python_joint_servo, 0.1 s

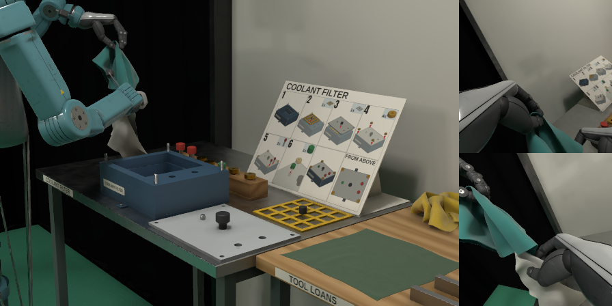R joints 21 12 -33 89 64 -33 32, 486 51 182, -7 94 -34, 100 8 0, 1, tips 17 43 122, 21 59 125, 5 60 124. L joints 41 28 -32 127 27 -74 45, 499 75 354, 33 -41 -85, -89 17 -43, 0, tips 11 -40 123, 20 -51 124, 4 -54 124. Torso joints 418. Base. Camera -447 -1663 511, 60 76 -24, 79 -62 0
right.servo_j([0.370, 0.207, -0.578, 1.560, 1.109, -0.577, 0.560])
right.gripper.move(0.001)
right.move_thumb(0.017, 0.043, 0.122)
right.move_index(0.021, 0.059, 0.125)
right.move_middle(0.005, 0.060, 0.124)
left.servo_j([0.709, 0.484, -0.566, 2.209, 0.479, -1.299, 0.794])
left.gripper.move(0.000)
left.move_thumb(0.011, -0.040, 0.123)
left.move_index(0.020, -0.051, 0.124)
left.move_middle(0.004, -0.054, 0.124)
torso.move(0.418)
base.move(0.000, 0.000, 0.000)

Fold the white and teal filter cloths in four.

right.servo_j([0.370, 0.207, -0.579, 1.558, 1.110, -0.577, 0.559])
right.gripper.move(0.000)
right.move_thumb(0.018, 0.060, 0.114)
right.move_index(0.021, 0.044, 0.118)
right.move_middle(0.005, 0.055, 0.122)
left.servo_j([0.722, 0.483, -0.561, 2.208, 0.490, -1.310, 0.794])
left.move_thumb(0.017, -0.059, 0.116)
left.move_index(0.020, -0.042, 0.120)
left.move_middle(0.004, -0.049, 0.122)
